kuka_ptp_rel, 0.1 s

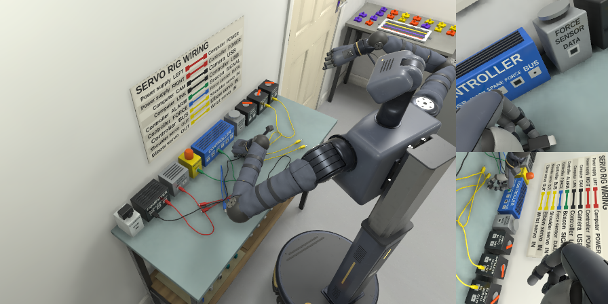R joints 95 73 -73 122 97 -54 -49, 508 -220 342, 67 -4 -74, 6 100 0, 17, tips 15 25 124, 15 69 125, 6 43 74, -10 40 66, -22 39 60. L joints 23 46 -45 118 14 -77 79, 505 216 16, 11 -17 -98, -92 -39 -4, 3, tips 14 -32 124, 16 -57 125, 7 -43 67, -10 -40 59, -21 -40 54. Torso joints 705. Base. Camera -368 835 1172, 58 -36 -73, -52 -86 0

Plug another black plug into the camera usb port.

R: GRIP(16.4)
L: PTP_REL {A1 0.29, A2 0.09, A3 0.22, A4 0.43, A5 0.41, A6 -0.56, A7 -0.15}
L: GRIP(0.0)
L: SET_middle({middle_x 0.0, middle_y -0.1, middle_z -1.3})
L: SET_ring({ring_x 0.1, ring_y -0.5, ring_z -1.0})
L: SET_little({little_x -0.2, little_y -0.5, little_z -0.9})
